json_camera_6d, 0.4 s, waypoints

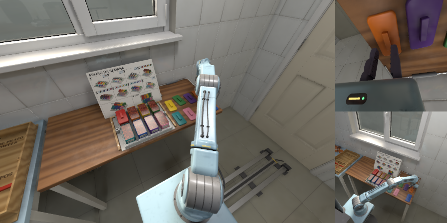R 235 -165 989, -1 69 72, -92 28 -28, 26. Base. Camera 660, 0 -69 -72
{"arm": {"position": [0.235, -0.165, 0.989], "rotation": [0.402, 0.661, -0.634, -0.916, 0.285, -0.283], "gripper": 0.026}, "base": [0.000, 0.000, 0.000]}

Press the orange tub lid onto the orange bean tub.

{"arm": {"position": [0.234, -0.153, 1.005], "rotation": [0.401, 0.661, -0.634, -0.916, 0.285, -0.283], "gripper": 0.026}, "base": [0.000, 0.000, 0.000]}
